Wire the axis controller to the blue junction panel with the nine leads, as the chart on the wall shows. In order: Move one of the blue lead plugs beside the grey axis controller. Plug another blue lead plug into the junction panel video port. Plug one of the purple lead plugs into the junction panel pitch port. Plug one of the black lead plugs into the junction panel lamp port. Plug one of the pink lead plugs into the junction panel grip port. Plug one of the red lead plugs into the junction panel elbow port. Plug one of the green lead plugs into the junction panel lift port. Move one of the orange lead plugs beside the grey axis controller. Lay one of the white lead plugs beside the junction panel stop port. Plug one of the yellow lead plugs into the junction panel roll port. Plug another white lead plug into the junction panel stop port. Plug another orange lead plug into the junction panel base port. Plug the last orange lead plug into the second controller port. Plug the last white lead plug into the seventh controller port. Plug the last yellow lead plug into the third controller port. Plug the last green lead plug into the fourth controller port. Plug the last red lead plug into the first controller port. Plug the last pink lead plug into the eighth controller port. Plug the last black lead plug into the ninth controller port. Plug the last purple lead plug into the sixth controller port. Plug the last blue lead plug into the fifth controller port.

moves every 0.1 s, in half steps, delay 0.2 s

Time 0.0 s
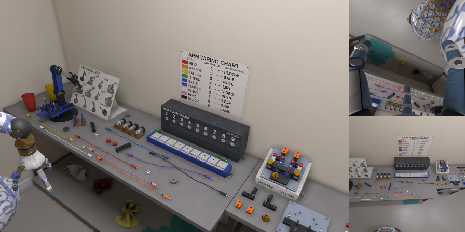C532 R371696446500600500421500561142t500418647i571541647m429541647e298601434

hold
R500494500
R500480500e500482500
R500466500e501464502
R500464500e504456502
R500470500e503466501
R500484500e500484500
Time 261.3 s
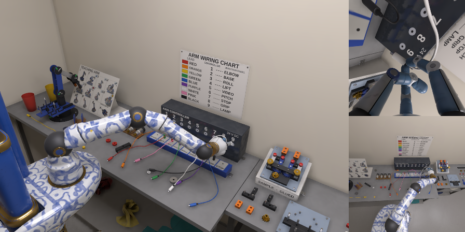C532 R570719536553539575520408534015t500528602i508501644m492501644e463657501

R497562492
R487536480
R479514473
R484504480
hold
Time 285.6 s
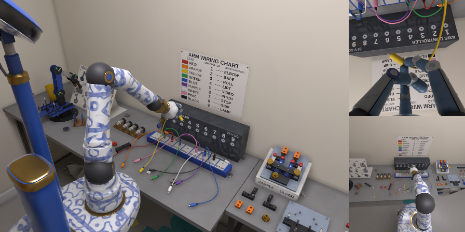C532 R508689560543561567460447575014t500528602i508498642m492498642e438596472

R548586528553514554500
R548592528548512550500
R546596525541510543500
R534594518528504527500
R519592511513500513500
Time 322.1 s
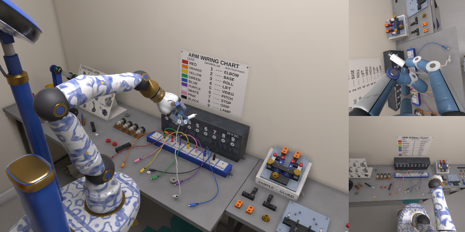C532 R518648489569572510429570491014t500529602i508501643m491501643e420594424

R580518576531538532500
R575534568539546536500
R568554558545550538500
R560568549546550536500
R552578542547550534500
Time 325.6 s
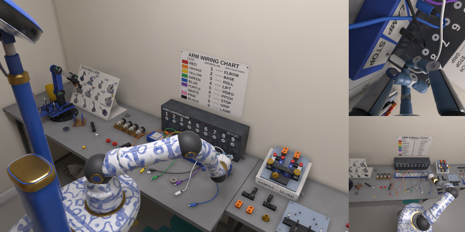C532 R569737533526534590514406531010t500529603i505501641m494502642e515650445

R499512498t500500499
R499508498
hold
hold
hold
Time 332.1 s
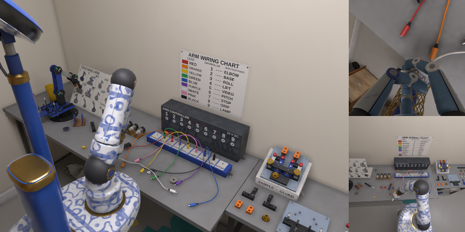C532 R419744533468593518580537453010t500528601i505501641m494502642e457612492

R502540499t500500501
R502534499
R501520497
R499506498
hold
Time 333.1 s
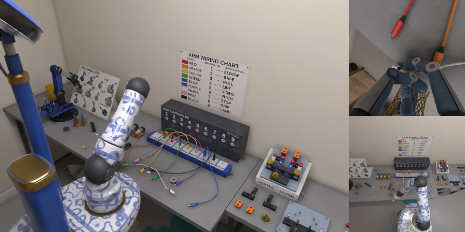C532 R419754533468593519580537453010t500528601i505501641m494502642e466622499

Rt500500501
hold
hold
hold
R494478509
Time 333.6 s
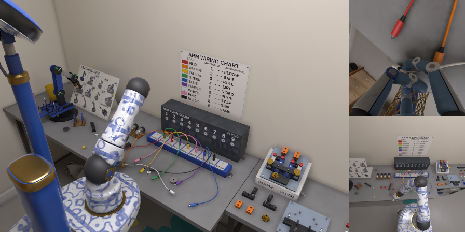C532 R419754533468593519580537453010t500528602i505501641m494502642e466622499

R485456517500502500500t500500499
R477448523500504500500
R474450530500504500500
R467466541500504500500
R459484550500506500500
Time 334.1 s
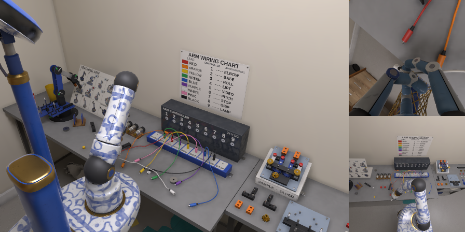C532 R414744538468593520579537451010t500528601i505501641m494502642e451612495

R454496553500506500500t500500501
R454506550500506500500
R461518543502504499500
R471528532502504499500
R479534519
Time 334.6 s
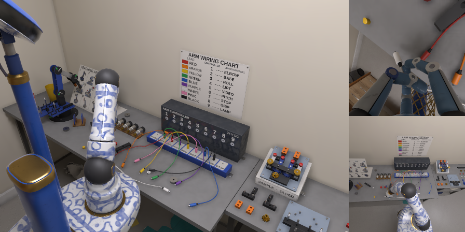C532 R402744551469593521577537448010t500528602i505501641m494502642e435615500

R485536510t500500499
R490534507
R492532506t500500499
R494518502
R498504501t500500501
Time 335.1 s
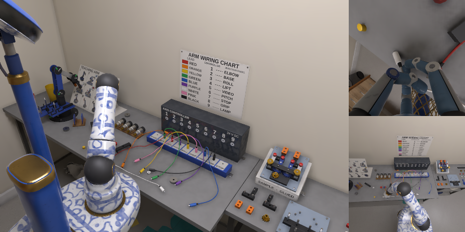C532 R398753554470593521576537447010t500528601i505501641m494502642e435623508

hold
hold
Ri507506505m493506505
Ri513509504m487509504
Ri513509503m487509503
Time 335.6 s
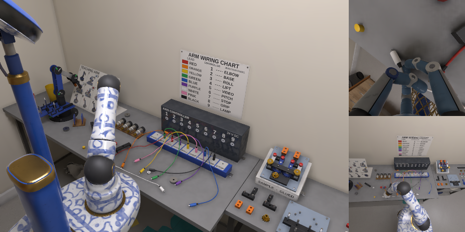C532 R398754555470593522576537447012t500528602i506502642m493503643e435624508

Rt500500499i513508502m488507502
hold
hold
Ri503501501m495503501
Ri504502501m494504501
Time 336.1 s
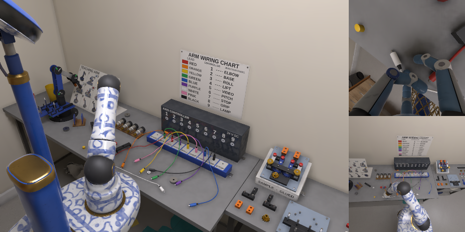C532 R398754555470593522576537447036t500528601i521512646m479512646e435624508

Rt500500501i505503501m493505501
Ri505503501m494506501
Ri504503501
Ri502503501m498504501
Ri500502501m501502502
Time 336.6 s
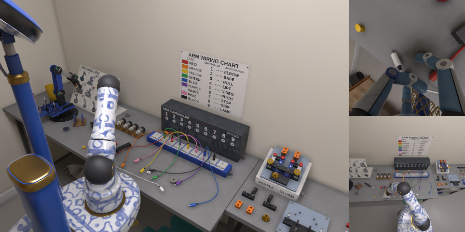C532 R398754555470593522576537447041t500528602i525514647m474515646e435623508

R502500499
R500488500
R500476500i498498499m503499499
R497470495i498498499m502497498
R493472490
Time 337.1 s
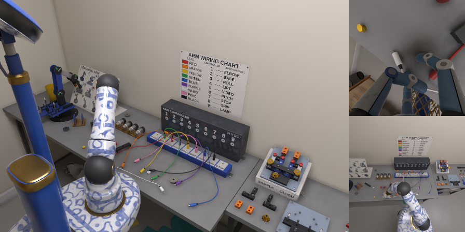C532 R398751555470593522576537447041t500528602i524515647m476516648e434621506

R496484493m500499500
hold
hold
hold
Ri495497500m505497500
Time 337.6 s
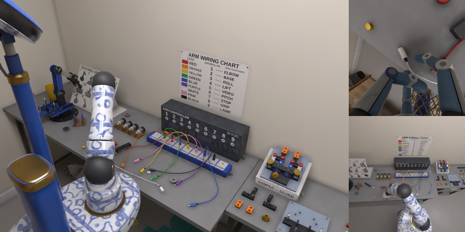C532 R397747553470593522576537447038t500528602i523514647m477513647e432618503

Ri490494500m510494500
Rm509495500
hold
hold
hold
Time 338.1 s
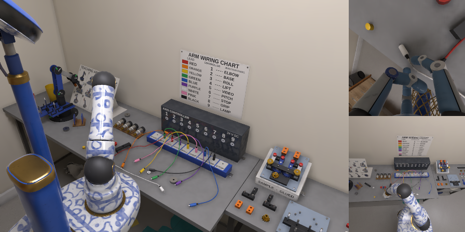C532 R397747553470593522576537447025t500528602i514508647m486508647e432618503

hold
hold
hold
hold
hold
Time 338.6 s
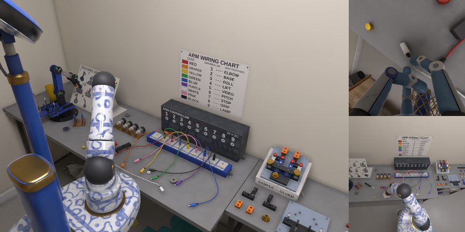C532 R397747553470593522576537447023t500528602i513508647m487508647e432618503

hold
hold
hold
hold
hold
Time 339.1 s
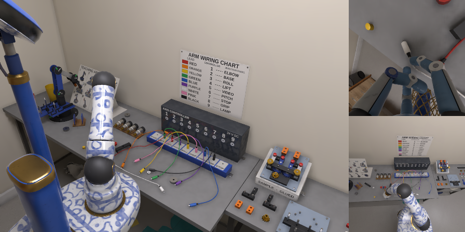C532 R397747553470593522576537447023t500528602i513508647m487508647e432618503

hold
hold
hold
hold
hold
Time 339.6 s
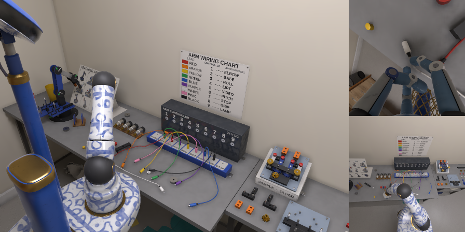C532 R397747553470593522576537447023t500528602i513508647m487508647e432618503

hold
hold
hold
hold
hold
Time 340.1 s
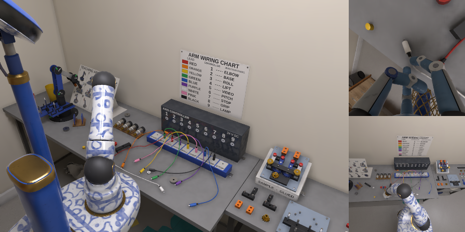C532 R397747553470593522576537447023t500528602i513508647m487508647e432618503

hold
hold
hold
hold
hold
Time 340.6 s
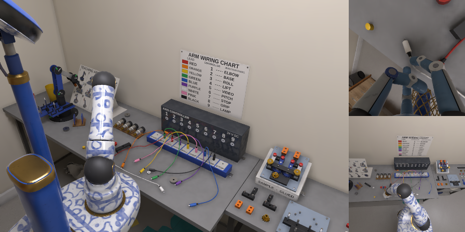C532 R397747553470593522576537447023t500528602i513508647m487508647e432618503

hold
hold
hold
hold
hold
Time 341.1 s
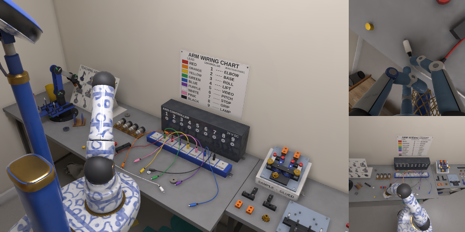C532 R397747553470593522576537447023t500528602i513508647m487508647e432618503

hold
hold
hold
hold
hold
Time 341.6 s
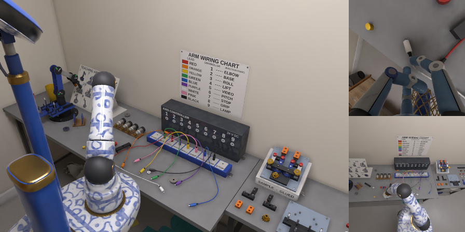C532 R397747553470593522576537447023t500528602i513508647m487508647e432618503

hold
hold
hold
R500468500500504500500
R500438500500508500500
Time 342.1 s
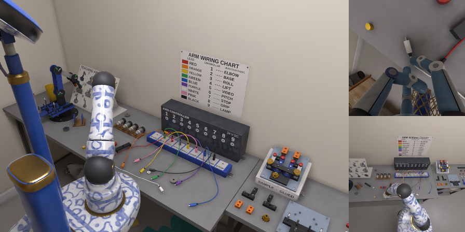C532 R397747553470593522576537447023t500528602i513508647m487508647e432618503

R497438499499522498500
R496456501498536497500
R494478502498544497500
R493500504499550498500
R495530503502560499500
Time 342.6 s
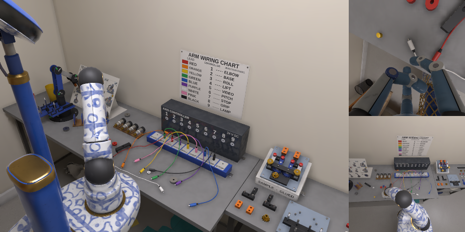C532 R396735554477593527560536429023t500528602i513508647m487508647e420609492

R496554501504566499500
R498562497503548501500
R501558497502524499500
R500534500
R499510498500502500500
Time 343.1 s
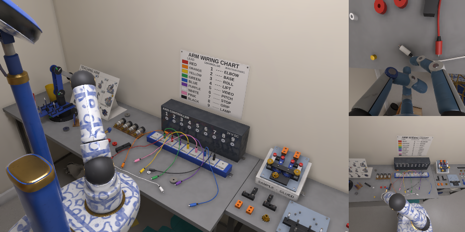C532 R396747554491593536523537410023t500528602i513508647m487508647e416616499

hold
hold
R503516512
R505532521e511530531
R503534519e514532532
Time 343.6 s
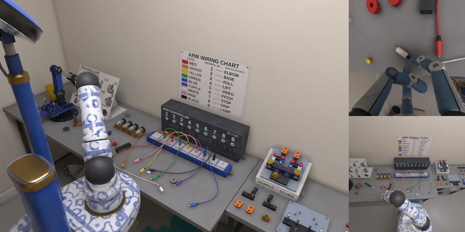C532 R396749554492593536522537410023t500528602i513508647m487508647e417617500

R499528510e516526528
R499516503e511516517
R499512503i502503502m497503502e508510509
Ri503507503m495507503e504510507
Ri505510505m494510505
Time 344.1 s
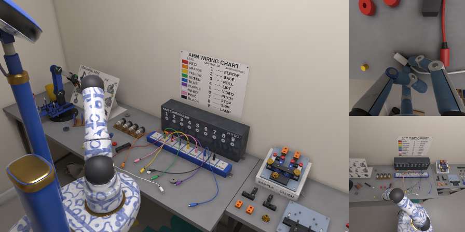C532 R396755557492593536522537410020t500528602i512505645m488504645e419623506

Ri491500500m508500500
Ri481492488m519492488
Rt500500499
Ri486496490m514496490
Ri487501493m513500493
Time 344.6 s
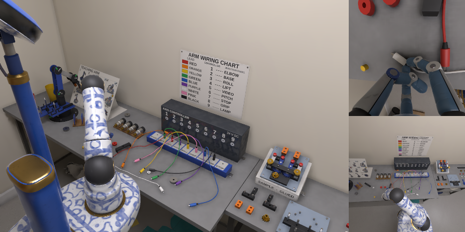C532 R396756558492593536522537410014t500528602i508500643m491500643e419624507

Rm513501494
hold
hold
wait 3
R500482500
R502464499
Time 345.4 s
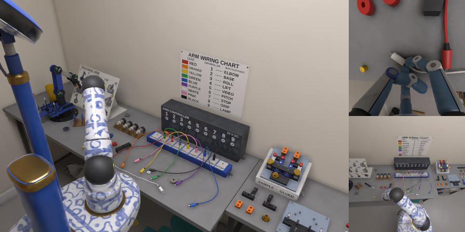C532 R396756558491593536522537410014t500528601i509500642m492500642e420624507

R501456497
R500460500
R498476501
hold
hold
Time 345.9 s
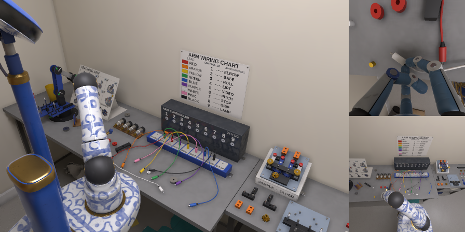C532 R396747558491593536522537410014t500528601i508501642m491501643e412617498

hold
R507486496
R513466494
R524434489501500502500e488458446
R534408482499502503500e492446423
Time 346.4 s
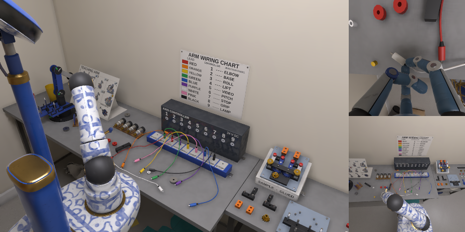C532 R397745557491593536522537410014t500528601i508501642m491501643e410614495

R540394478496504508500
R542390479492504513500
R543390481488506515500
R544392480486508519500
R544392480485512520500
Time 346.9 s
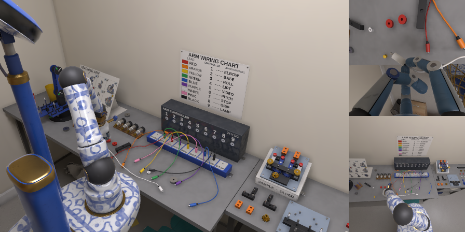C532 R406718552485593534517536408014t500528601i508501642m491501643e415600473

R545392482483514521500
R549400479481516522500
R555410475478518522500
R569428466476518521500
R580448458476518521500
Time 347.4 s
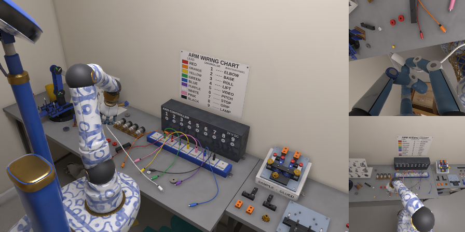C532 R417691547471592525501526403014t500528601i508501642m491501643e426594461

R585462455477518520500
R587466451477516520500
R588468448476516518500
R590470447477518516500
R590468447478518510500e506508530
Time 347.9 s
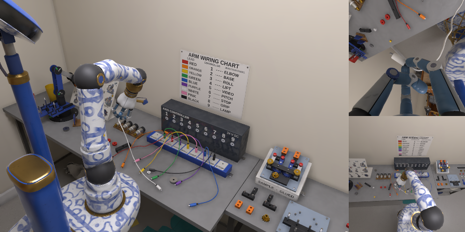C532 R441676533454588511480502402014t500528601i508501642m491501643e434593459

R592466447479518505500
R591466449481520496500
R591466446484522491500
R586468445487522487500
R580472446488524486500
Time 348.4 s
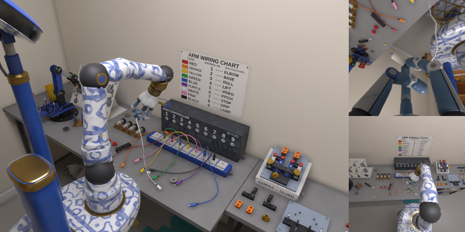C532 R463667520451587505464484408014t500528601i508501642m491501643e437594463

R576474449488524486500
R576474449488524486500
R575474450488524486500
R570474450488524486500
R557480459491526487500
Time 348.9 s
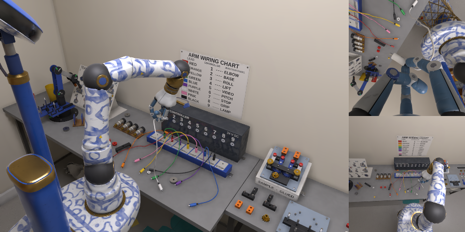C532 R488659504464593506440481422014t500528601i508501642m491501643e441593460

R540486470494524487500e499498496
R520492484496514491500
hold
hold
hold
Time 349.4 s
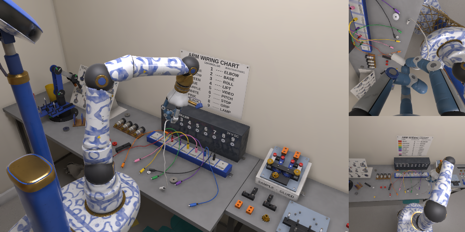C532 R499655496474596506425484436014t500528601i508501642m491501643e441593460

hold
hold
hold
hold
hold
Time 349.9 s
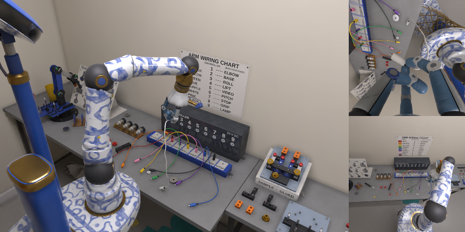C532 R499655496474596506425484436014t500528601i508501642m491501643e441593460

hold
R503484498497512495500
R506464494495524489500e490494475
R508440490497526488500e478500503
R506422491498524489500e469508540
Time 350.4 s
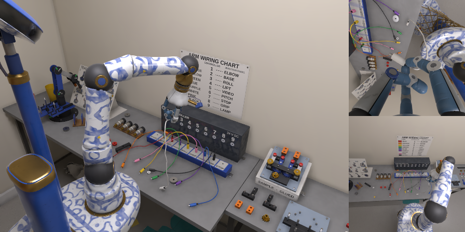C532 R499654496476597506422484439014t500528601i508501642m491501643e441593458

R506426494498520489500e472510545
R509442492498516489500e483508533
R515466487501508490500e491506523
R518488488501498490500e493504514
R516496492501492490500
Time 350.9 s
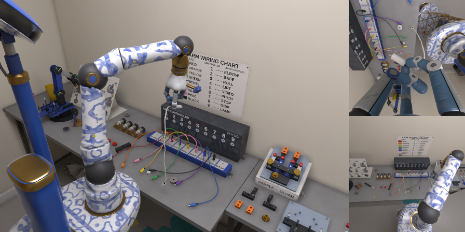C532 R502636494489599508410493457014t500528601i508501642m491501643e434594464

R516498492502488492500
R516498492503486491500
R517498493502486489500
R514496493501486490500
R516496492501486490500
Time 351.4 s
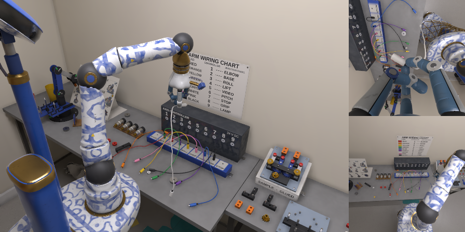C532 R507634491498600510414503449014t500528601i508501642m491501643e433594464

R516496492502486489500
R514498493502486489500
R511502495501486490500
R509508496501488490500
R505506497501492494500
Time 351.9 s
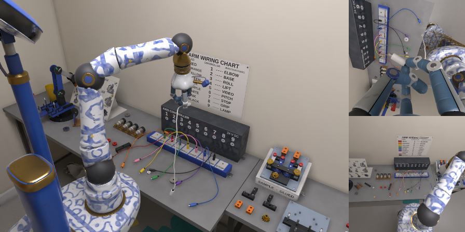C532 R512633489507599511422512438014t500528601i508501642m491501643e432593462

R500502500501496497500
hold
hold
hold
hold
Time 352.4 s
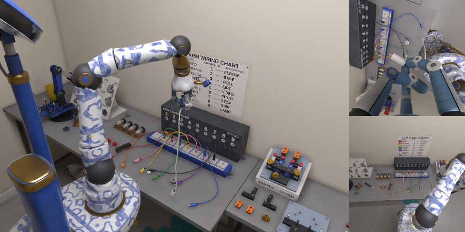C532 R513635489510599512426516434014t500528601i508501642m491501643e430594463

hold
hold
hold
hold
R499528498501500497500
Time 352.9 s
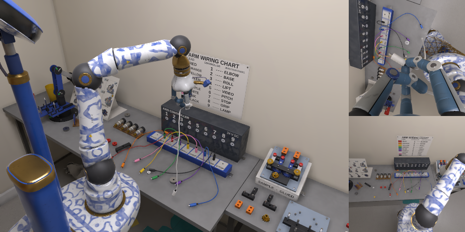C532 R513635488510599512426515434014t500528601i508501642m491501643e430594463

R499556498499498496500e476506514
R500566500499500496500e479506512
R502564499499504496500e483506514
R502548499499506498500
R502528499499506498500
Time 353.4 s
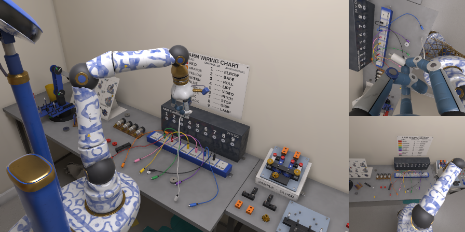C532 R513645488512599512427517434014t500528601i508501642m491501643e427595465

R501512497
hold
hold
hold
hold
